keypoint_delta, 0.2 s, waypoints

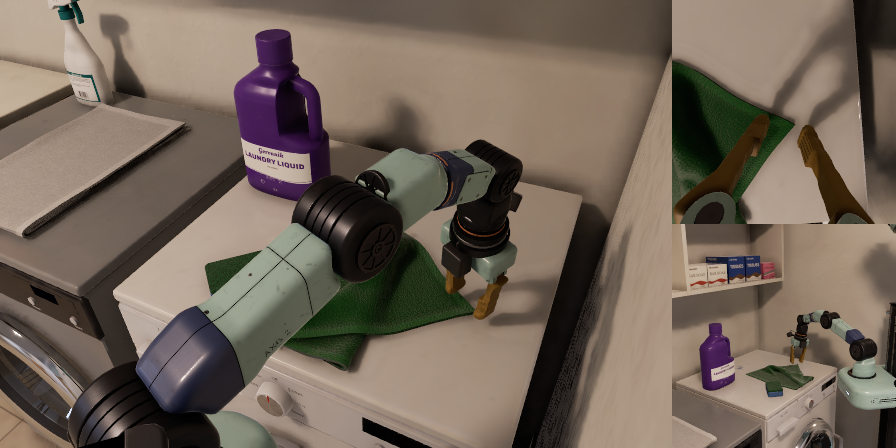R 161 532 520, 5 99 16, 57 10 -82, 38. Camera 567, -3 61 79, 100 4 0

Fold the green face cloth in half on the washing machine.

R497510499500500500500500500
